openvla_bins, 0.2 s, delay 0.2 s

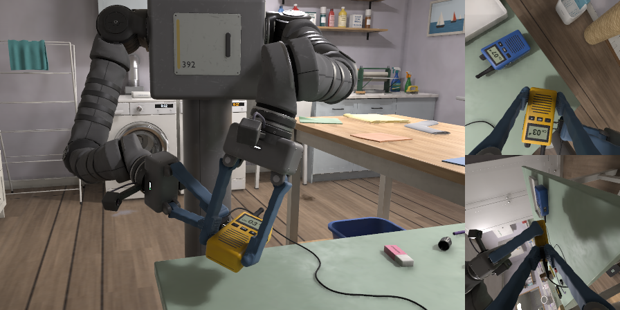R -26 99 642, 71 37 -59, -11 89 44, 8. L -3 123 572, -32 95 7, -84 -31 45, 54. Camera 322, 1 -98 -21

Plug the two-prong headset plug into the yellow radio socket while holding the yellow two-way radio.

129 128 127 128 128 128 0 128 128 128 128 128 128 90
